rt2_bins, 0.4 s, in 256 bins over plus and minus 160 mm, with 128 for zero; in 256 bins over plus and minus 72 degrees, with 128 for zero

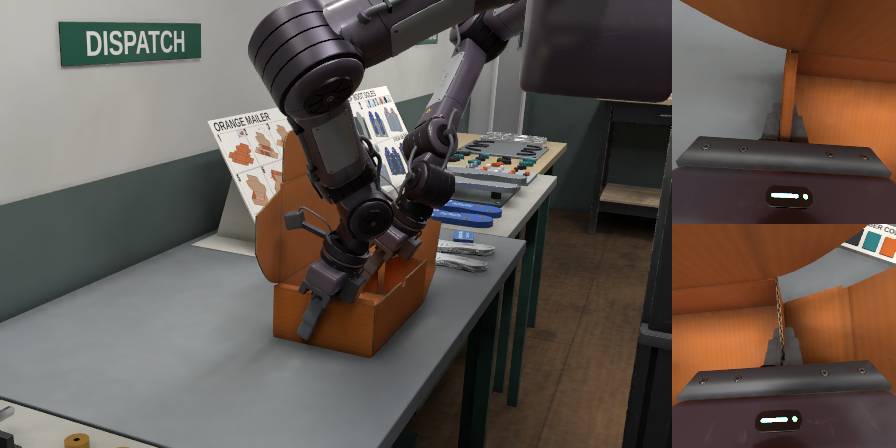R 397 -124 33, 50 0 -87, -1 -100 0, 3. L 395 116 26, 38 0 -92, 0 -100 0, 9. Base. Camera -46 1068 477, 38 -89 -27, -92 -40 4

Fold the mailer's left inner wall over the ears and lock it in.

0 128 128 128 128 128 128 245 128 128 125 128 128 128 238 128 128 128
